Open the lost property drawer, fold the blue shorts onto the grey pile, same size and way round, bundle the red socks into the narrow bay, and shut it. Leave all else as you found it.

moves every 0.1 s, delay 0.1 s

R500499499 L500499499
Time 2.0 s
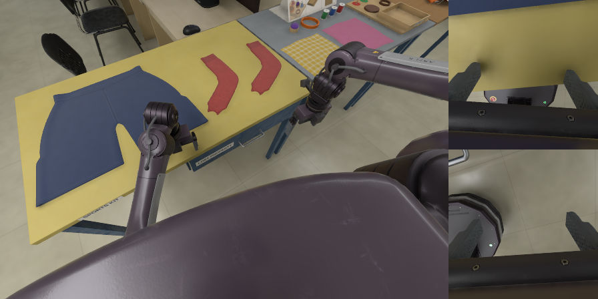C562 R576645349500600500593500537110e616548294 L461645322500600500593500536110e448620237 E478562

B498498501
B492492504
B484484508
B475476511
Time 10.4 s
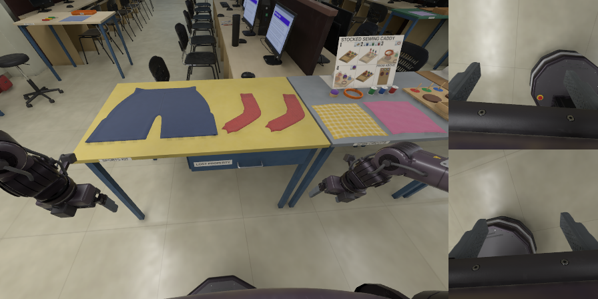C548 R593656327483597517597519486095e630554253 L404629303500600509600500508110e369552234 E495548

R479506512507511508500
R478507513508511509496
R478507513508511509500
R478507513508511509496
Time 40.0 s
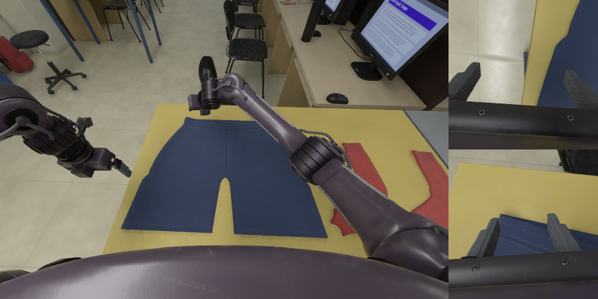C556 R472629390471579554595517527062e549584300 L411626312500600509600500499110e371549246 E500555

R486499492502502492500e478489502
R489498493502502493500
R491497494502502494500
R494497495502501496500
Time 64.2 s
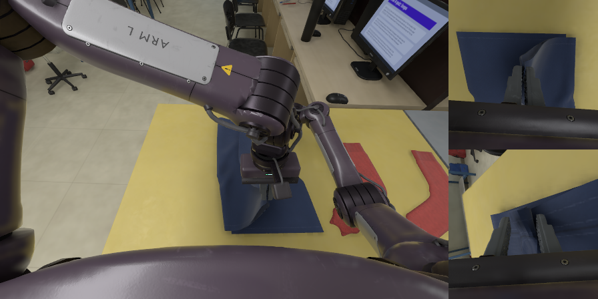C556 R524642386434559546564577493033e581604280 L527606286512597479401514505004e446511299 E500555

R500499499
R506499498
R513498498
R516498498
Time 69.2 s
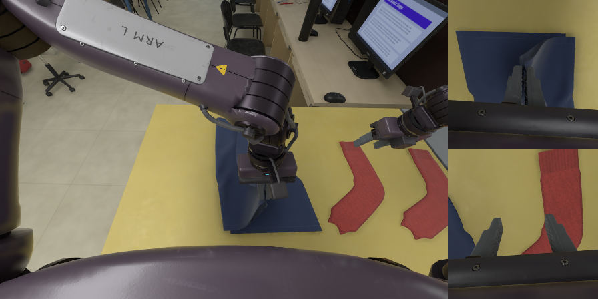C556 R613613331493596526600508495055e631551241 L525606287513597480401514503004e444511299 E500555

L493499501500498500500 B500499488
L492500501500497499500 B500500487
L490500502500497499500 B500500485
L489499502500497500500 B500499484
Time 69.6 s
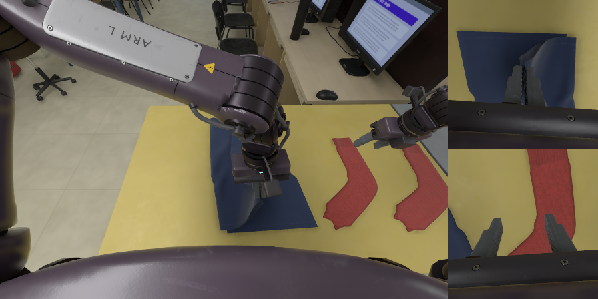C556 R613613331493596526600509495055e631551241 L521606288514597480401514499004e440512300 E500555

L489499502500496500500 B500499482
L490499502500496500500 B499499481
L489499502500496500500 B499499480
L487499501500496500500 B499499479
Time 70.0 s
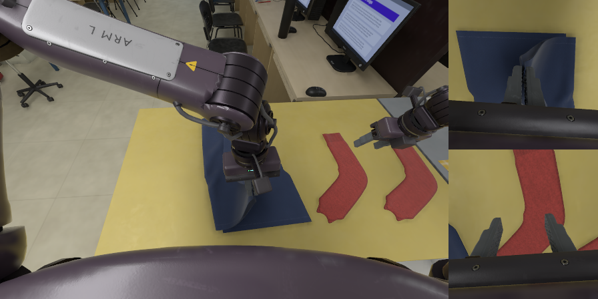C556 R613613331493596526600509495055e631551241 L517606290515597481401514493004e435512299 E500555

L486500501500496500500e488499497 B500499478
L486500502500496500500e487499497 B500499477
L487499502500495500500e487500497 B499499477
R499499499 L487499502500495500500 B499499477
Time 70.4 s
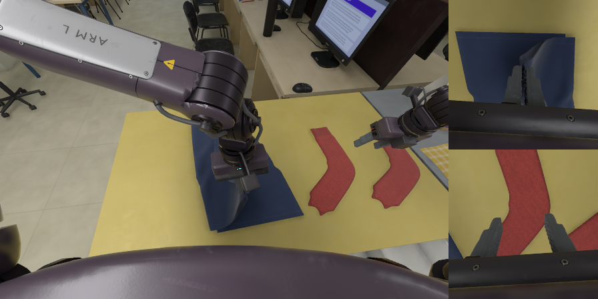C556 R613613331493596526600509495055e631551241 L511606291516597482402513486004e429512298 E500555

L486499500500496500500 B499499477
L486499500500495499500 B500499477
L486499501500495499500 B500499477
L486500501500496500500 B499499477
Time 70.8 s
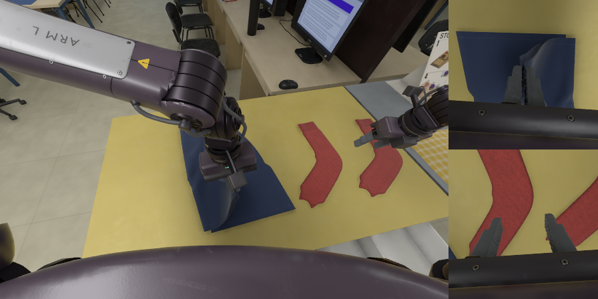C556 R613613331493596526600509495055e631551241 L506606292518597483403514479004e421513296 E500555

L486500500500496500500 B499499478
L487499499501495500500 B500498478
L487499499501496500500 B500498479
L488500500500496500500 B499499480
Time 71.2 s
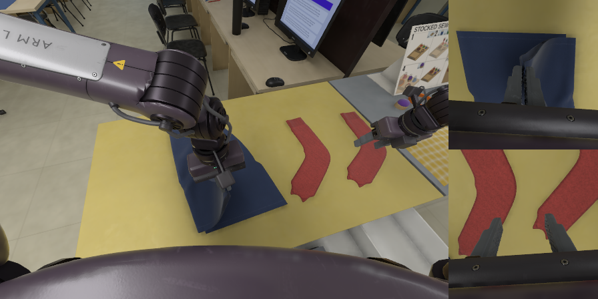C556 R613613331493596526600509495055e631551241 L500606292519597485405514473004e416513294 E500555

L489500499500496500500 B499500482
L489499498500497500500 B500499483
L490499499500497500500 B500499484
L492499500500497500500 B499499486
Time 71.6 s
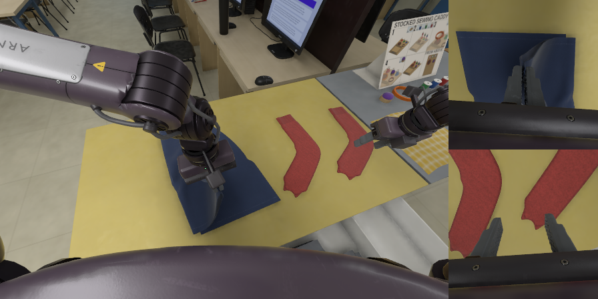C556 R613613331493596526600508495055e631551241 L496606292519597485406514468004e411514293 E500555

L493499499500498500500 B499500488
L493499498500498500500 B500500489
L493500498500498499500e496499496 B500500491
L494500499 B500499493
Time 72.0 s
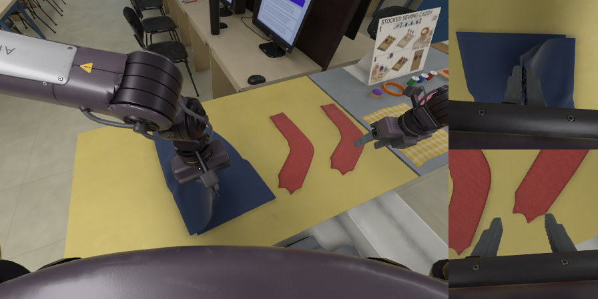C556 R613613331493596526600509495055e631551241 L493606292520597486408514464004e408514291 E500555

L497499499500499500500 B500499495
L499499499
hold
hold
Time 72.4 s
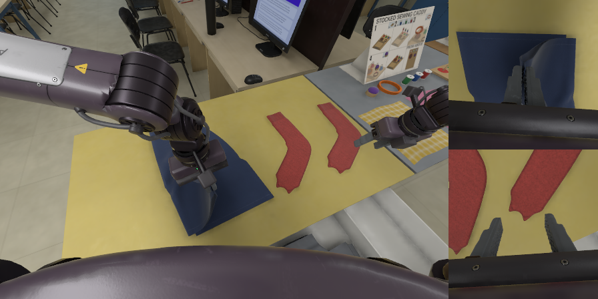C556 R613613331493596526599509495055e631551241 L492606292519597486408513463004e407514290 E500555

L499500499
L503504500500500502500
L508509501500500504500
L511513503500500504500
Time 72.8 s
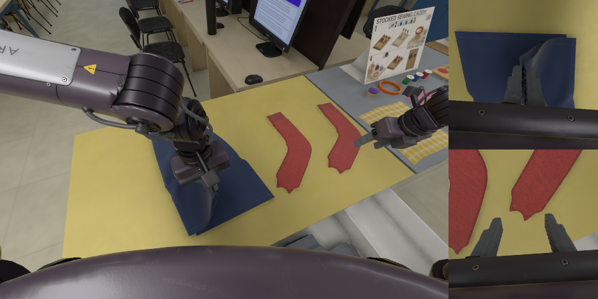C556 R613613331493596526600508495055e631551241 L495608293516598485407510464004e413514293 E500555

L512514503500500504500
L513515503500500505500
L513516503501500506500
L514517503501500506500
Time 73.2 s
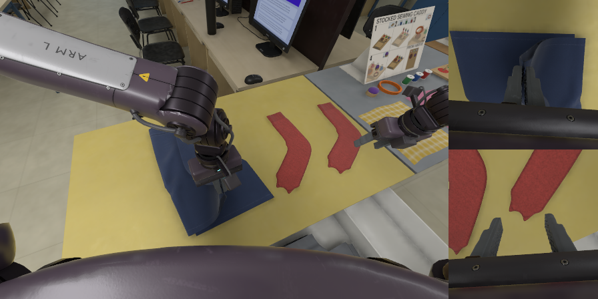C556 R613613331493596526600508495055e631551241 L500615294508599485407502464004e426515299 E500555

L515518503500499506500
L515520503500499506500
L515521503500500506500
L516521503500500505500e539510505
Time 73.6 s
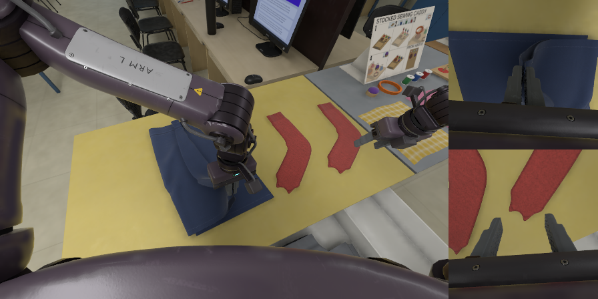C556 R613613331493596526600508495055e631551241 L507624296499599485407493463004e442520304 E500555

L516522502500500505500
L515522502500501505500
L514522502500501505500
L514521502500500504500
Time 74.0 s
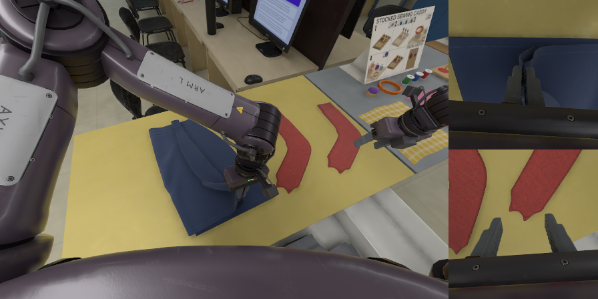C556 R613613331493596526600508495055e631551241 L515634298491598484408485464004e457525305 E500555

L513520502500500504500
L512518501500500504500e527519498
L510515501500500503500e520520499
L506509500500500502500e511515500
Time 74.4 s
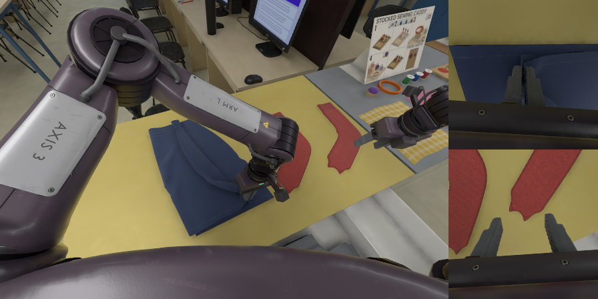C556 R612613331493596526600509495055e631551241 L520643298485598484409480464004e468533304 E500555

hold
hold
hold
hold
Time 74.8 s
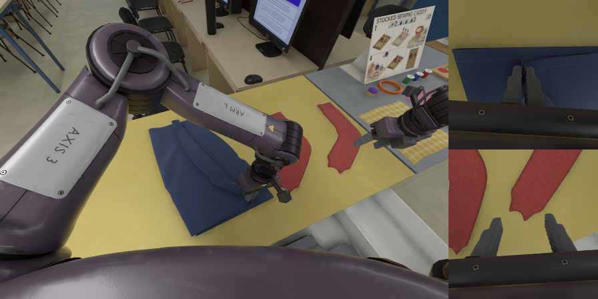C556 R612613331493596526600508495055e631551241 L521643299484597484409479464004e468535304 E500555

hold
L501500500501500498500
L503501500502500495500
L504501500503500494500
L503501500503500495500
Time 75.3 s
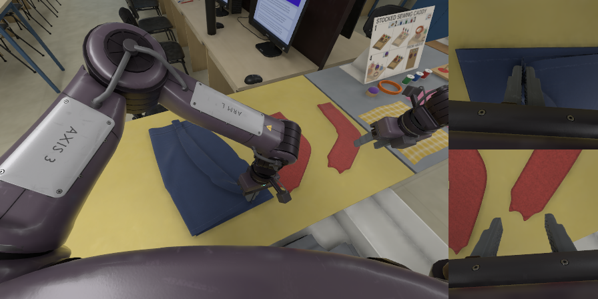C556 R612613331493596526600509495055e631551241 L522644299489598486408484464004e466535305 E500555

L504501500502500495500
L504501500502500494518
hold
hold
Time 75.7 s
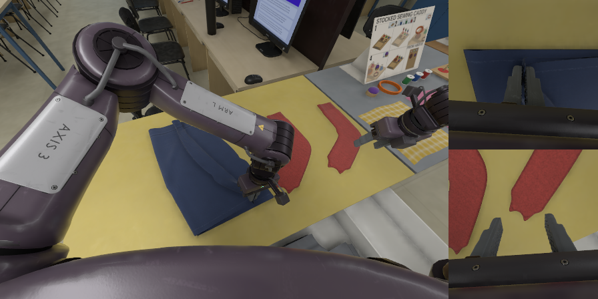C556 R612613331493596526600509495055e631551241 L524645299496599489407492463004e463535306 E500555

hold
L499500499501500500522
hold
L499499499
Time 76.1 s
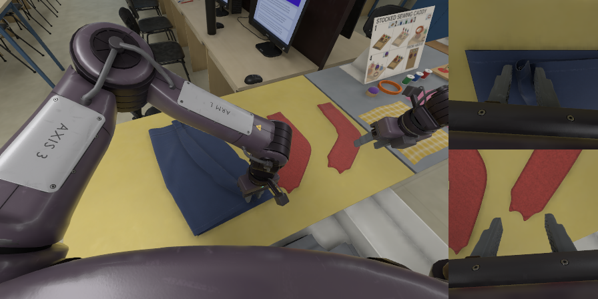C556 R612613331493596526600509495055e631551241 L524645299496599490407493463043e463535306 E500555

hold
L499499499500500500522
hold
hold
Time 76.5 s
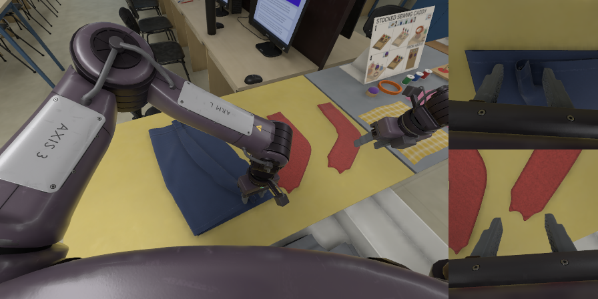C556 R612613331493596526600508495055e631551241 L524645299496599490407493463065e463535306 E500555

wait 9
L499500500
hold
hold
hold
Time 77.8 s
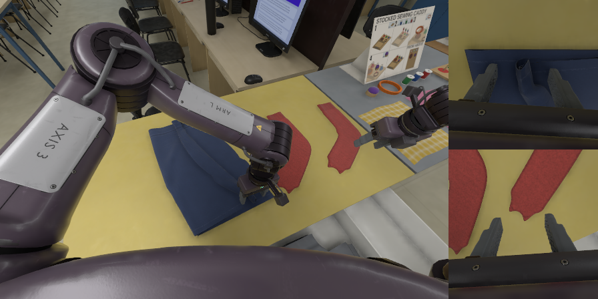C556 R612613331493596526600509495055e631551241 L524645299496599490407493463066e463535306 E500555

L499489499500500500511
L498478499500500500522
L496476501
L491480503500499499521
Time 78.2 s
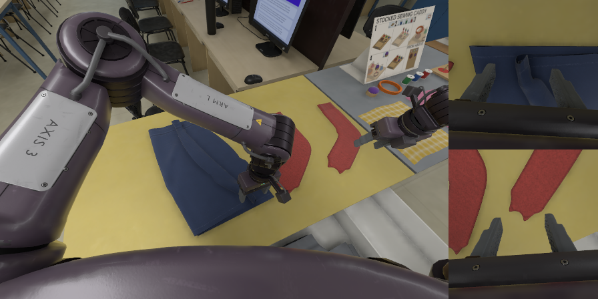C556 R612613331493596526600509495055e631551241 L523638300496599490407493463086e460531306 E500555

L485485509502497498500
L479489514504495497504
L474493517505494496500e469492501
L470496519506494496505e467492499
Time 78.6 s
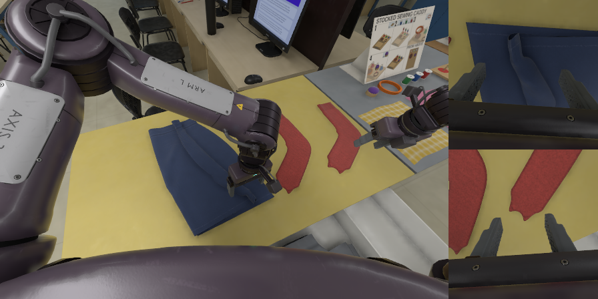C556 R612613331493596526600509495055e631551241 L515633306501600495410499457096e448527306 E500555

L469497520506494497500e467494498
L469497519505494497504e466496497
L469496520505494496500e465496495
L469497520506494496505
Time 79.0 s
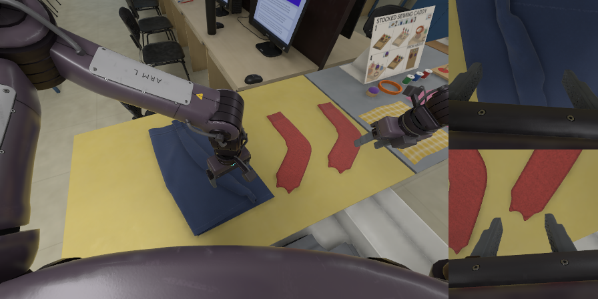C556 R613613331493596526600509495055e631551241 L502631315507600504414508449105e432524305 E500555

L470498519506494496500
L472499519505494497500
L474501519505495497500
L477503518505495498500
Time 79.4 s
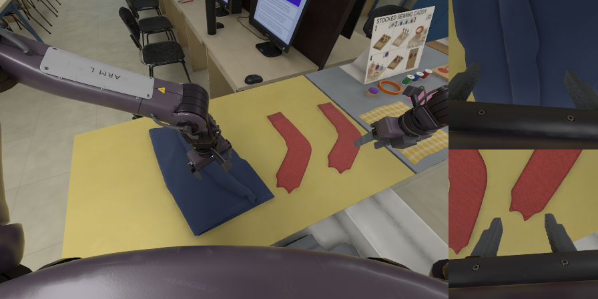C556 R613613331493596526600509495055e631551241 L490631324512598513420517443110e419525301 E500555

L479505517505495498500
L480507517505495498500
L480507517504495498500
L482506515504495498500e483514496
